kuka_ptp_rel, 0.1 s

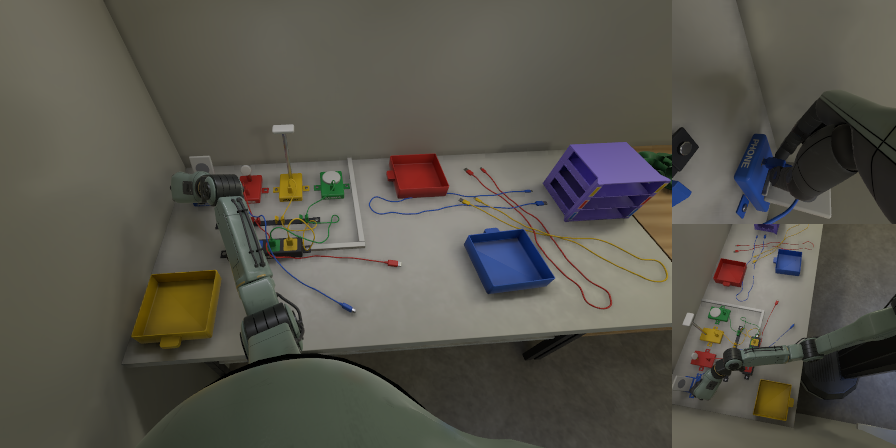R joints -7 32 77 28 -54 -88, 845 167 53, 73 -13 -67, 25 96 9, 2, tips 19 41 148, 22 69 150, 9 54 76, -13 51 68. Torso joints 546. Base. Head -17 51. Camera 102 -22 720, 60 -18 -78, -29 -96 0

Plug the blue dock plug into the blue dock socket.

PTP_REL {A1 -0.01, A2 -0.02, A3 -0.04, A4 0.01, A5 0.06, A6 -0.02}
GRIP(0.0)
